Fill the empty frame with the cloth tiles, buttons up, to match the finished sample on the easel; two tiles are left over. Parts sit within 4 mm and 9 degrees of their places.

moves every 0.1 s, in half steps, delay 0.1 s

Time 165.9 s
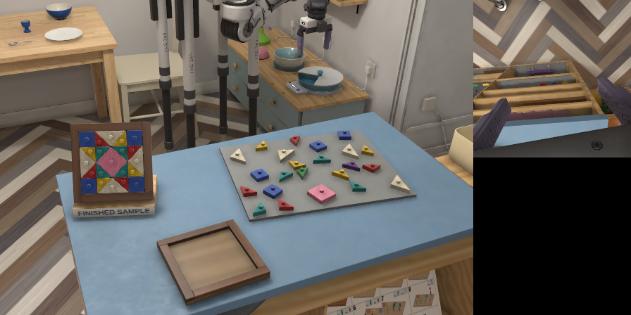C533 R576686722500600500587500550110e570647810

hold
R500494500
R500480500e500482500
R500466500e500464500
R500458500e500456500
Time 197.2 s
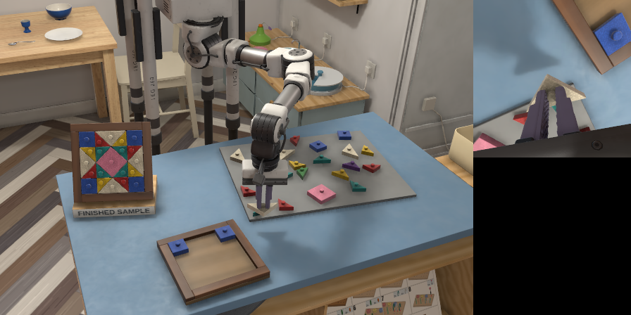C533 R514712520500600501401500490010e543652603

R389502452497460500500
R396502454497472500500
R411506462500482500500
R430510470
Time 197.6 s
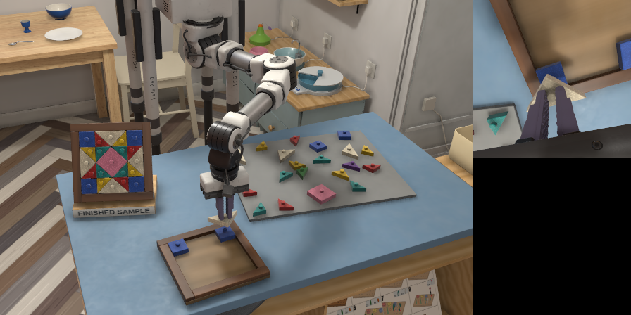C533 R493713511500600500406500466010e532652593

R455512480498498501500
R474512488
R488512495
R496514498
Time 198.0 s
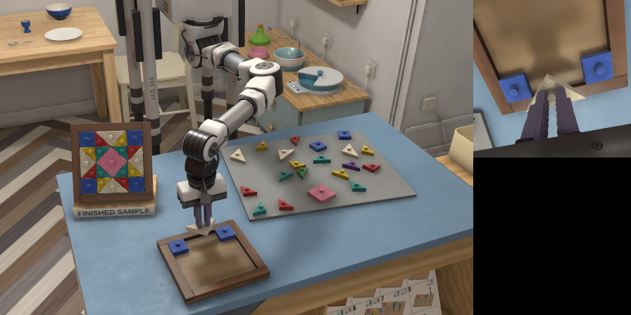C533 R482715507500600500407500462010e523654587

R500510500
R500506500
hold
hold
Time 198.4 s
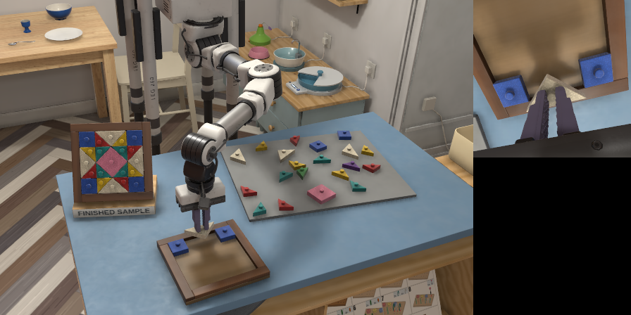C533 R481717506500600500407500462010e523655587

hold
R500510497
R499520496
R499522498
R500518500
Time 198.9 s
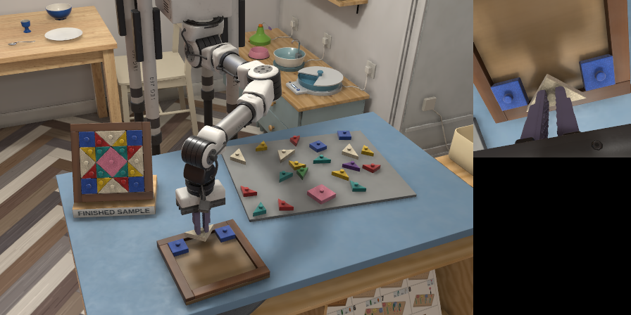C533 R481720506500600500407500462010e523656586

R500516503
R498514504
R498510504
R498506501500500500510
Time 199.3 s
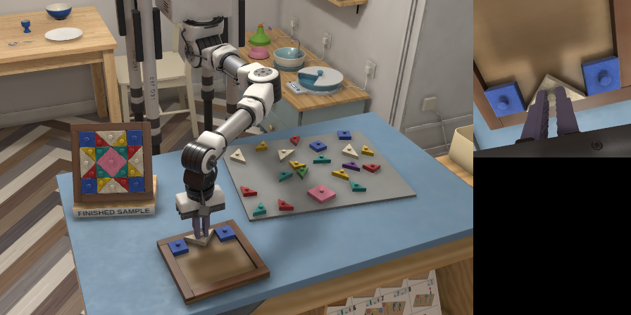C533 R481723506500600500407500462010e523658586

R498504501
hold
hold
hold
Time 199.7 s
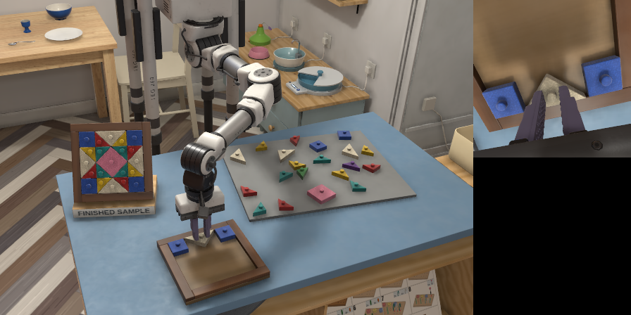C533 R481724506500600500407500462020e523658587

hold
R504480502
R511460507e511484507
R531458521e531484518
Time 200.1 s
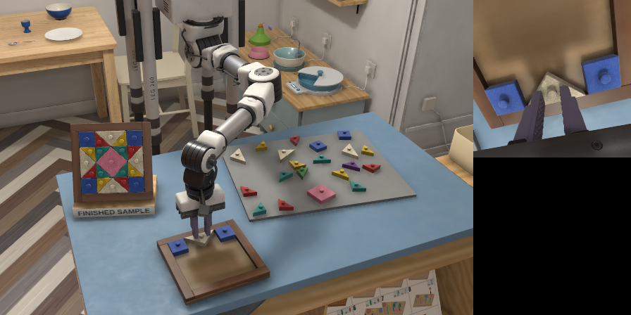C533 R481721507500600500407500462020e523658587

R558468538
R585478554500504500500
R603488567503508500500
R613492572503510500500
